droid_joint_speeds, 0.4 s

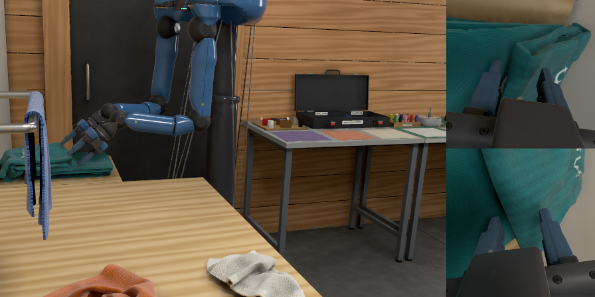R joints -33 4 93 -30 -55 -50, 574 -9 871, 77 1 -64, 64 1 77, 45. L joints -8 -5 103 -8 -48 101, 572 172 871, 77 0 -64, 64 1 77, 46. Torso joints 709. Base. Camera 844 2135 1384, -40 -88 -23, -91 41 4

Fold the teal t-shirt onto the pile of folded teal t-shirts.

[0.01, 0.03, -0.03, 0.01, 0.01, -0.01, 0.52, 0.01, 0.03, -0.03, 0.01, 0.00, -0.01, 0.51, 0.000, 0.000, 0.000, 0.000]
